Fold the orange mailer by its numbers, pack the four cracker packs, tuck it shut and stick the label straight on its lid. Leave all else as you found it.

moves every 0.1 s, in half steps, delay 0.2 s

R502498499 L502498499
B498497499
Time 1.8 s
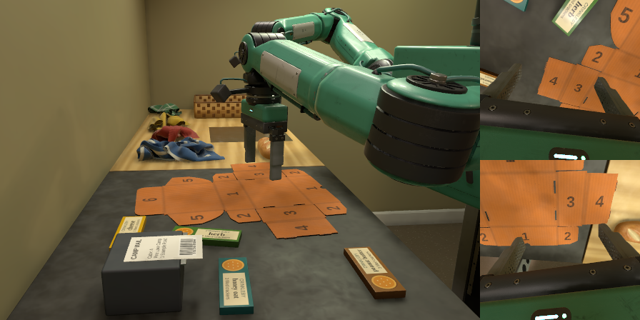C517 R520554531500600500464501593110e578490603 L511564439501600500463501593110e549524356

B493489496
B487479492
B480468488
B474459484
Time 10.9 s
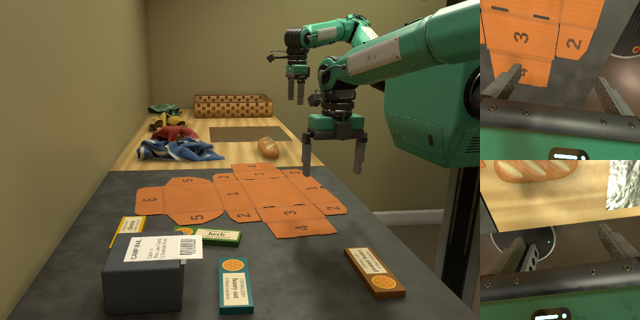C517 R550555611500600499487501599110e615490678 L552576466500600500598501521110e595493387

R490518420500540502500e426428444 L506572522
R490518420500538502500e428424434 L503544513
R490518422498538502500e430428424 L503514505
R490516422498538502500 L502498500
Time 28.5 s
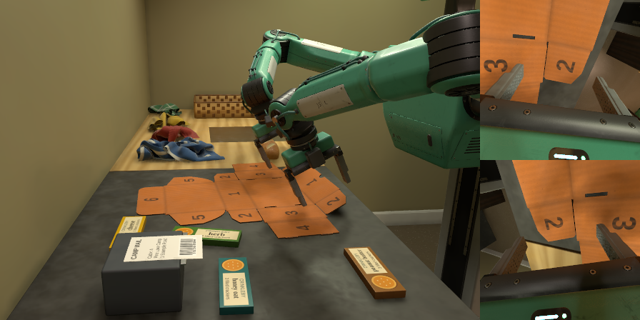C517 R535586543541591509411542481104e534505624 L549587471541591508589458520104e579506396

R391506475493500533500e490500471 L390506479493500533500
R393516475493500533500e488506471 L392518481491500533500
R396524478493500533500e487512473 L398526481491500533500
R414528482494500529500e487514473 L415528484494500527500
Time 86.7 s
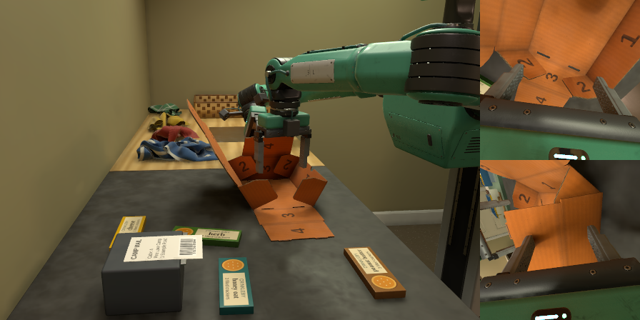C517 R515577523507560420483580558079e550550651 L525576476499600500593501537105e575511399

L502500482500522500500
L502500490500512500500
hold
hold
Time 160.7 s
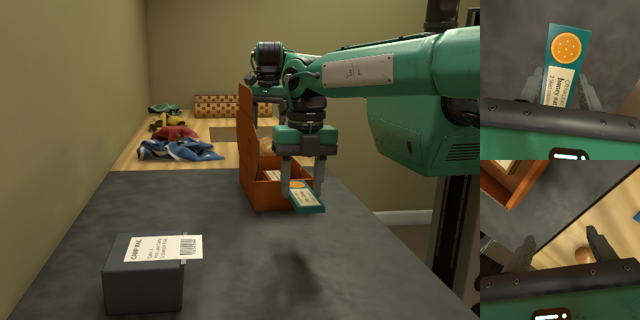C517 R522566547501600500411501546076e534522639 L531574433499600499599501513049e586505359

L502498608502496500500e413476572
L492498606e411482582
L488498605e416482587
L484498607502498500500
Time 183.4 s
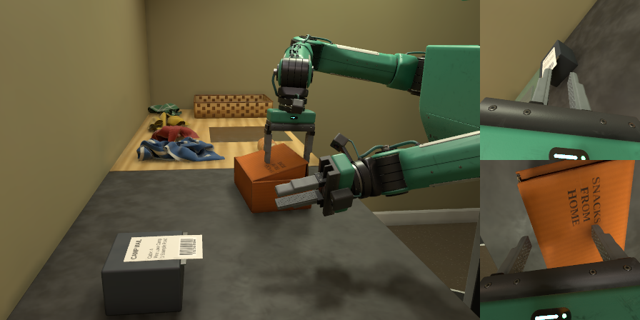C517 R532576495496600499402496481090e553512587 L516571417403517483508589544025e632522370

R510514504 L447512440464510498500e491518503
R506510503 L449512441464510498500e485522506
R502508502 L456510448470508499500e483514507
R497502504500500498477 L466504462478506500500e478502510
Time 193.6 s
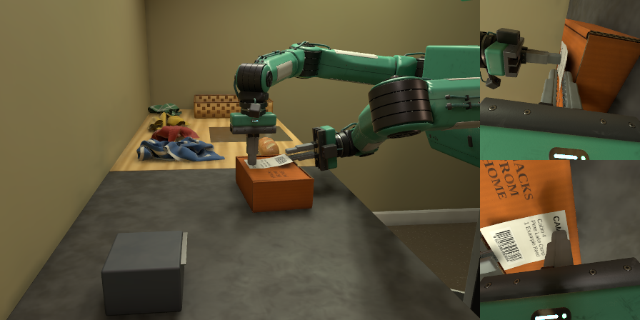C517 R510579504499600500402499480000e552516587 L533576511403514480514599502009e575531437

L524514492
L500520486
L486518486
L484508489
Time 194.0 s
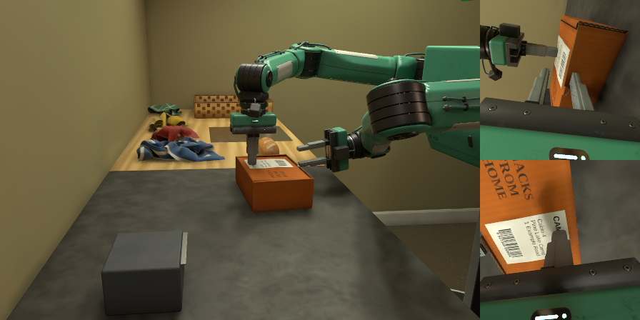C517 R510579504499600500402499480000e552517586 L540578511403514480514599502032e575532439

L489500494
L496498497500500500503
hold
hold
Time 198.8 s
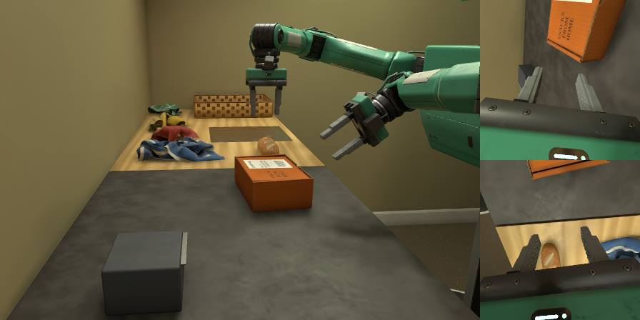C517 R520554546500600500402500480060e565505628 L551562477419557484556582511050e599517394

hold
hold
hold
hold
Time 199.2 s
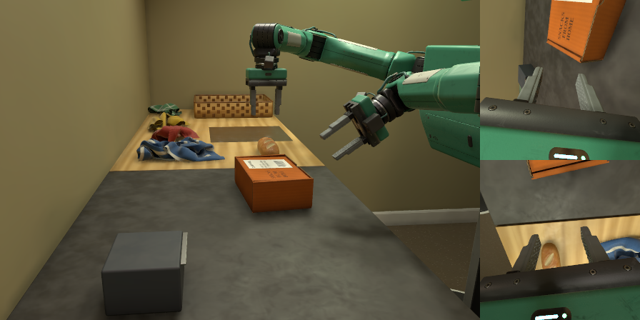C517 R520554546500600500402500480060e565505628 L551562477419557484556582511050e599517394

done
